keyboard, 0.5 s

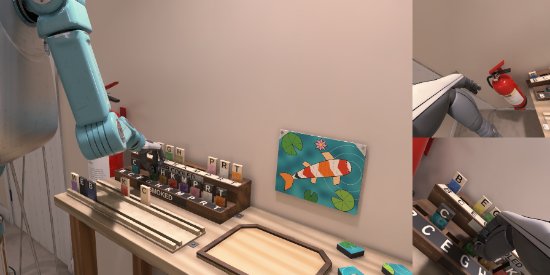R -175 420 1132, 12 98 18, 63 -21 75, 4, tips 15 36 124, 20 55 126, 4 56 124. L -501 47 1156, 0 100 0, -9 0 -100, 96, tips 15 12 123, 21 -106 124, 4 -106 125. Base. Camera 489, 1 26 97, 100 -3 0

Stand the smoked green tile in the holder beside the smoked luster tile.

R> a1 r1 s1 z2 thumb -2 -18 6 index 0 12 4 middle 0 6 2
